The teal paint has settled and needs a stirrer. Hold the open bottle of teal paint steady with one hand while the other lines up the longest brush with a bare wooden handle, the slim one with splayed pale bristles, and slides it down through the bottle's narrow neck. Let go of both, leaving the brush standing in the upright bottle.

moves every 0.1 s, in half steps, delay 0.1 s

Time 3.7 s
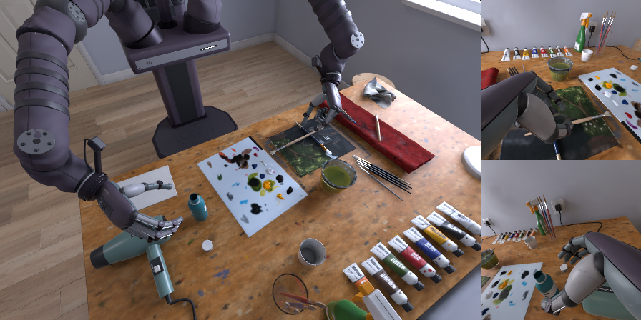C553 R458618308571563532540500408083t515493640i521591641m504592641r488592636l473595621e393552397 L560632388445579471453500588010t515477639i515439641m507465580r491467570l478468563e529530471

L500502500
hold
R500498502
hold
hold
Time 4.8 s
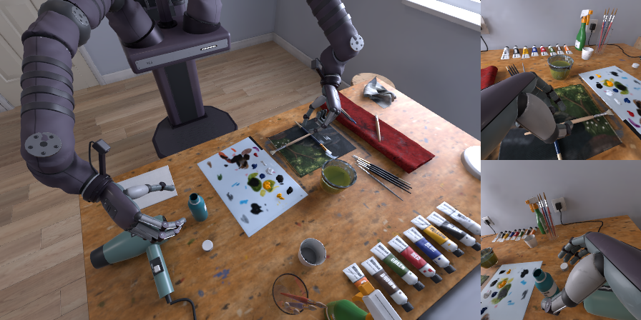C553 R459619308571563531540500408083t515493640i521591641m504592641r488592636l473595621e394553397 L560633388446579471453500588010t515477639i515439641m507465580r491467570l478468563e529531471

R498496502
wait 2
R505504505t500506500i500493500m500493500r500493500l500493500 L496504501
R512514508t500511500i500488500m500488500r500488500l500488500 L494510499
R523526512t500511500i500488500m500488500r500488500l500488500 L491522498
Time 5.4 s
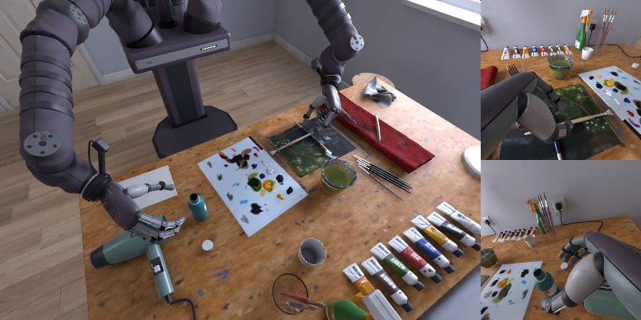C553 R459619308571563531540500408080t515494640i521589641m504590641r488590636l473593621e393552397 L560633388446579471453500588010t515477639i515439641m507465580r491467570l478468563e529531471

R529536515t500502500i500499500m500500499r500494500l500494500 L493530497
R536540518t500506500i500498499m500500499r500497500l500497500 L496536499
R536542520t500501500i500498500m500497500 L498536498
R532536516t500502500m500496501 L496534501498502500500e502534489
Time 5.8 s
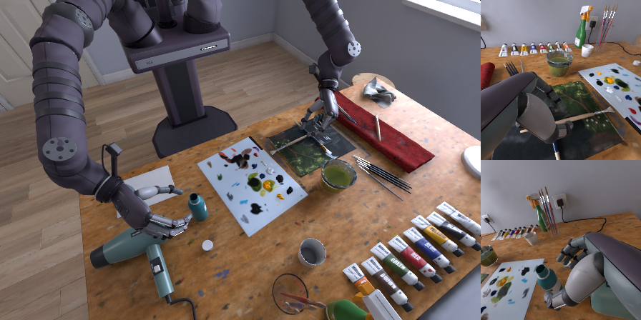C553 R463625310571563532540500408062t515504640i521580640m504582640r488579636l473581621e395555397 L559638387446579471453500588010t515477639i515439641m507465580r491467570l478468563e529534470

R525532516m500500501 L496528501
R516522511t500508499i500495499m500499499 L498520502
R512514508t500502500i500498500m500498500 L500512502
Rt500506500i500496500m500496500
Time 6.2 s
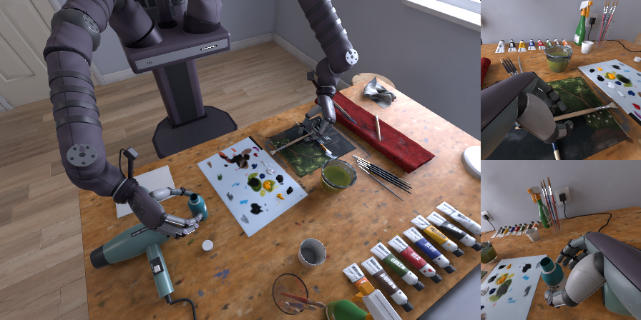C553 R468631312571563531540500408054t515508640i521576640m504579640r488578636l473581621e398558397 L558643387445579472454500589010t515477639i515439641m507465580r491467570l478468563e530539468

Rt500497500i500502500m500499500
Ri500503500
hold
hold
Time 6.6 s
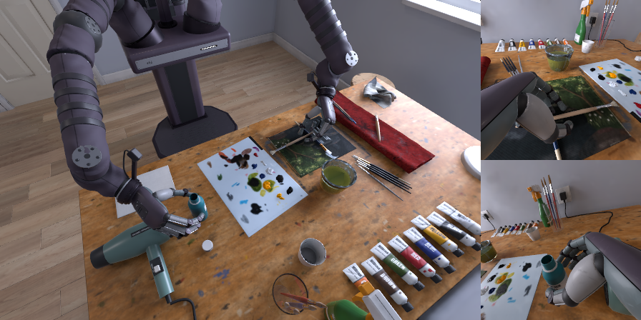C553 R469632313571563531540500408052t515509640i521576640m504576640r488578636l473581621e398559397 L559644387445579471454500589010t515477639i515439641m507465580r491467570l478468563e530539468

hold
Rt500509500i500490500m500496500r500490500l500490500 Lt500495500i500505500
hold
Ri500495500m500496500r500495500l500495500 Lt500495500i500505500
Rt500498500i500498500m500496500r500498500l500498500 Lt500496500i500505500
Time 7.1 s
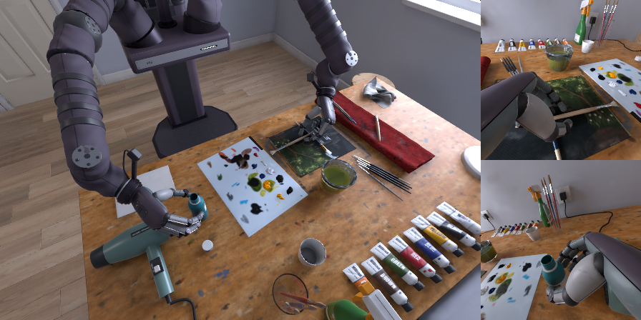C553 R469632313571563531540500408042t515514639i521569641m504573640r488570636l473572621e398559397 L559644387445579471454500589005t515473639i515443641m507465580r491467570l478468563e530539468

Rt500493500i500499500m500496500 Lt500496500i500505500
Rt500496500i500499500m500501500r500496500l500496500 Lt500496500i500506499
Rt500506499i500496499m500499500r500499500l500499500 Lt500496500i500506499
Rt501514498i500493498m500497499 Lt500498499i500504498
